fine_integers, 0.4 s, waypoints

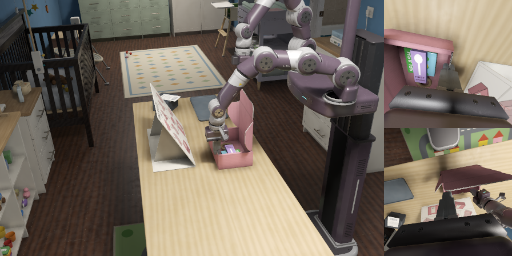R 392 -95 326, 7 7 -100, 1 100 8, 0. L 548 69 71, -1 -13 -99, 100 -3 0, 2. Base. Camera 878 1503 961, -14 -87 -47, -98 17 -4
39151,-9477,32557,140,30742,1154,0,54786,6904,7071,21887,21246,-1457,247,0,0,0

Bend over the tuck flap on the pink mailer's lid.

39127,-3290,31890,430,30627,22,17,54855,6963,7039,21861,21229,-1494,1,-5,2,-2
